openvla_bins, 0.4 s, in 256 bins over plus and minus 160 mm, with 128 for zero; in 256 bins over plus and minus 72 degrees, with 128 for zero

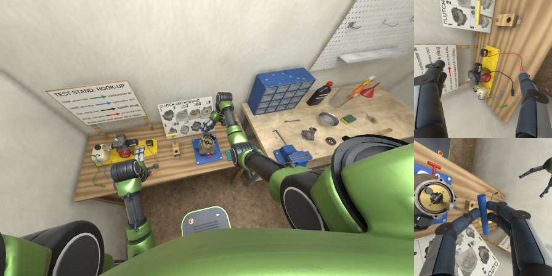R -13 -46 888, -63 74 24, -46 -12 -88, 9, tips 0 -12 145, 12 13 147, -12 14 147. L -328 120 733, -21 -29 94, 18 93 32, 126, tips 0 75 145, 12 -74 147, -12 -74 147. Base. Head -12 58. Camera 1834, 0 -53 -85

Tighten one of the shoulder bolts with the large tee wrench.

121 132 126 128 168 192 0 128 133 124 128 123 125 128 123 125 128 128 128 128 128 128 255 128 128 128 128 128 128 128 128 128 128 128 128 128 128
